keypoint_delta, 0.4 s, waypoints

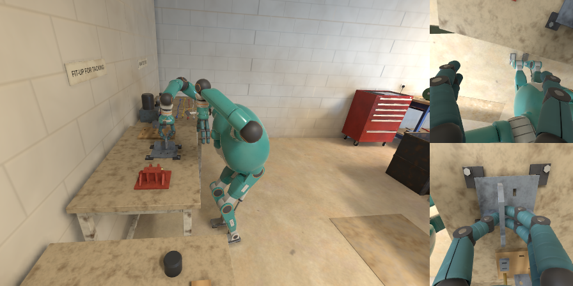R -267 508 1118, -4 100 -1, -99 -4 -12, 1, tips 0 -9 145, 12 10 146, -12 10 146. L -45 395 922, 0 100 0, -31 0 95, 126, tips 0 75 145, 12 -74 147, -12 -74 147. Base. Camera 619, 2 43 90, 100 -5 0

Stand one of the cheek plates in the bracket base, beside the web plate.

R501510499495499501504500502t500530481i500476487m500475486 L500500500 B500500500
